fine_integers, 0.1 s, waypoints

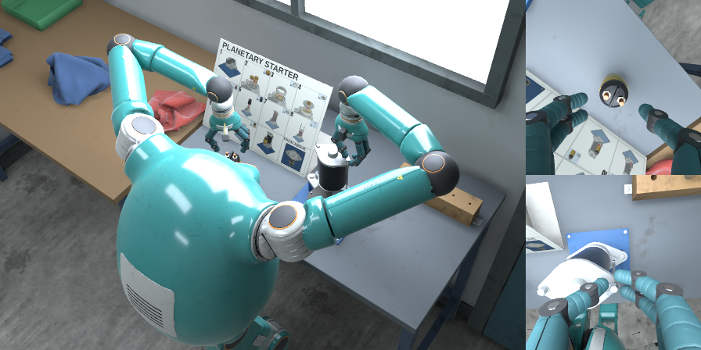R 399 -152 237, 0 1 -100, -2 -100 -1, 9, tips 0 -14 145, 12 9 145, -12 15 147. L 308 210 121, 1 0 -100, -65 76 0, 62, tips 0 40 146, 12 -39 147, -12 -39 147. Base. Camera -500 -706 1465, 45 44 -78, 63 -77 -8
39873,-15194,23726,-31357,320,13,947,0,-1432,14531,1152,912,14451,-1152,1537,14690,30810,21038,12137,-10870,29399,33,6195,0,3996,14580,1152,-3894,14650,-1152,-3924,14657,0,0,0

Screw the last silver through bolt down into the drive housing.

39877,-15196,23727,-31337,-1188,19,1284,0,-1566,14536,1151,1412,14588,-1151,1573,14701,30831,20992,12153,-10992,29352,26,6255,0,4026,14583,1151,-3930,14653,-1151,-3991,14664,1,-5,1
